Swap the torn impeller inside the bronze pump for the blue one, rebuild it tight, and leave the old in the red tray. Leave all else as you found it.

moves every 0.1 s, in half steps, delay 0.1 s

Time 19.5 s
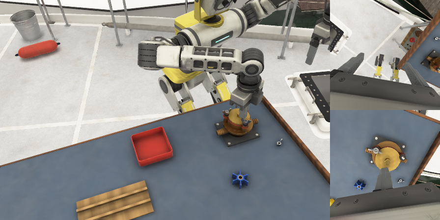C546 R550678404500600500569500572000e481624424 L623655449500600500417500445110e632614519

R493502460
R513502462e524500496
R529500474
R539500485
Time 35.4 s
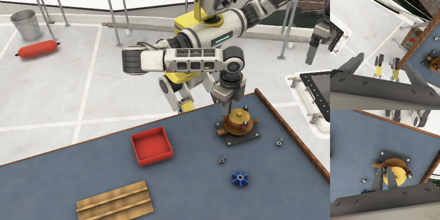C546 R539680413500600500571500571013e468629425 L623655449500600500417500445110e632614519

R500498500500494500500
R500498500500458500500
R500498500500420500500e498508494
R500498500500400500500
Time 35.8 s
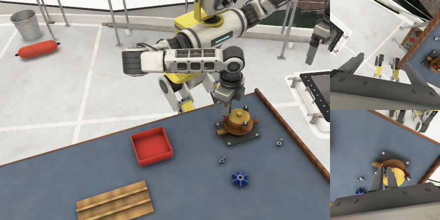C546 R539680413500600500555500584013e468630425 L623655449500600500417500445110e632614519

R500498500500398500500
R500498500500396500500
R500496500500396500500e501510496
R500496500500396500500
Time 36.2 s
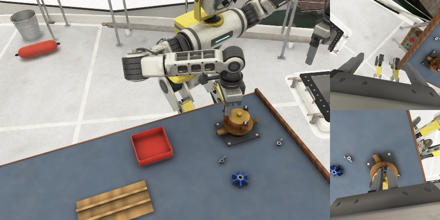C546 R539680413500600500492500600013e468633423 L623655449500600500417500445110e632614519

R500496500500398500500
R500498500500398500500e500512494
R500500500500404500500
R500496500500438500500
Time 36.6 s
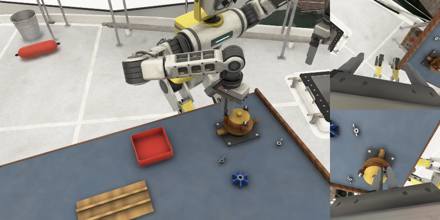C546 R539679413500600500420500560013e468635422 L623655449500600500417500445110e632614519

R500494500
hold
R500498500500500500500
hold
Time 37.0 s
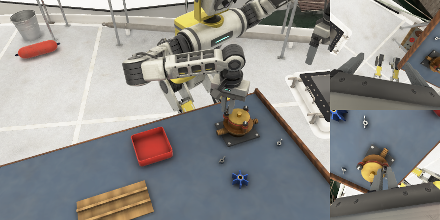C546 R539679413500600500410500544013e469636421 L623655449500600500417500445110e632614519

hold
R500490500
R494480502
R472474505500508500500
R444478508500516500500
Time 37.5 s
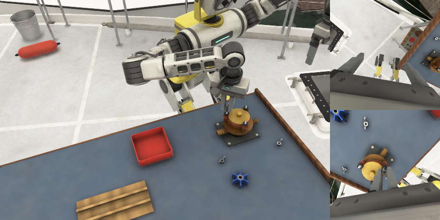C546 R538676413500600500410500544013e468635422 L623655449500600500417500445110e632614519

R409496511500522500500
R389522515501526502500e402546536
R403562512503528501500
R434594509501526502500
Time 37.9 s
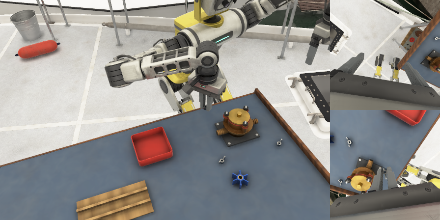C546 R519677416500600500419500559013e453641427 L623655449500600500417500445110e632614519

R466600505501524502500
R488586502500520500500
R498564501
R500546500
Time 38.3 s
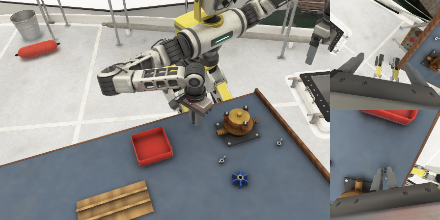C546 R512695416500600500429500571013e443653431 L623655449500600500417500445110e632614519

R500528500
R501516502
R500506500500502500500
R500502500500502500515
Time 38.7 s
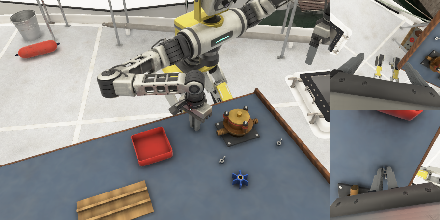C546 R512702417500600500430500571013e442656432 L623655449500600500417500445110e632614519

hold
hold
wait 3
R500492500
R500482500
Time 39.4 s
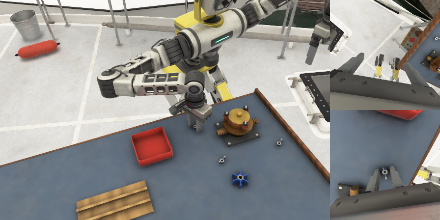C546 R512702417500600500431500572028e442656432 L623655449500600500417500445110e632614519

R502468499
R502456499500496500500
R500442500500480500500e506476500
R504430499500462500540
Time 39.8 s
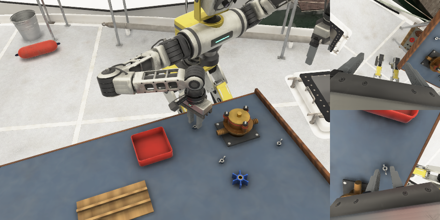C546 R512698417500600500430500572028e443654431 L623655449500600500417500445110e632614519

R522414495500446500540
R546410492500438500540
R576428488500434500530
R600458484500430500500e594440465
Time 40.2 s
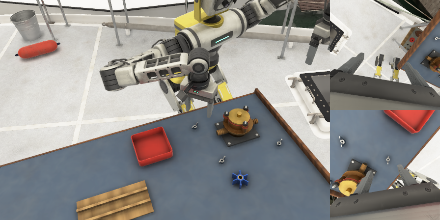C546 R515681416500600500412500547068e449645429 L623655449500600500417500445110e632614519

R613482480500432500500e603450467
R613496480500436500500e604466471
R597504481500442500500e589484477
R573510487499452498500e567496485
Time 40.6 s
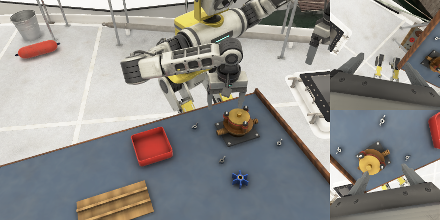C546 R540673412500600500400500493088e470634421 L623655449500600500417500445110e632614519

R540516493499472498500
R513522496
R499518498
hold
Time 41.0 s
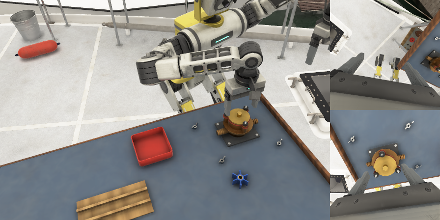C546 R550676410500600500404500470088e480635419 L623655449500600500417500445110e632614519

hold
R500500500500500500500
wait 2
R500506500
R500516500
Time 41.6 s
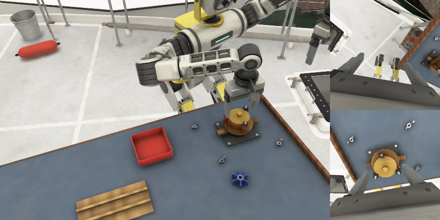C546 R550677410500600500404500471088e479635419 L623655449500600500417500445110e632614519

R500530500
R500540500
R499532498
R500518500
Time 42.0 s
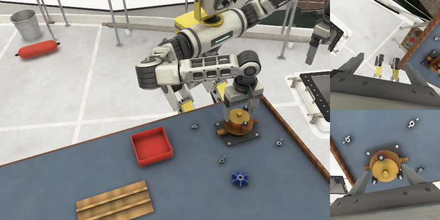C546 R549683410500600500404500471088e479637418 L623655449500600500417500445110e632614519

R500506500
R500502500
hold
R500500500500500500497
R500500500500500500496
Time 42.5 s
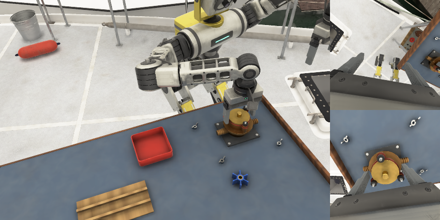C546 R549685410500600500404500471088e478638418 L623655449500600500417500445110e632614519

hold
R500500500500500500497
hold
R500500500500500500497
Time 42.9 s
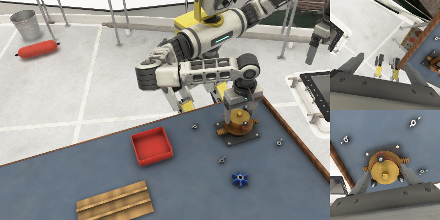C546 R549685410500600500404500471081e478638418 L623655449500600500417500445110e632614519

hold
R500500500500500500497
hold
R500500500500500500497
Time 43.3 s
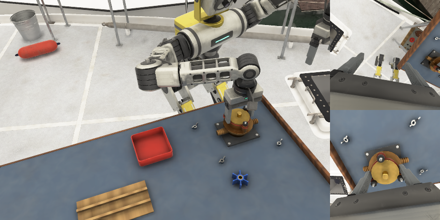C546 R550685410500600500404500471076e478638418 L623655449500600500417500445110e632614519

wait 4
R500500500500500500493
hold
R500496500
R500492500
R500486500
R500482500
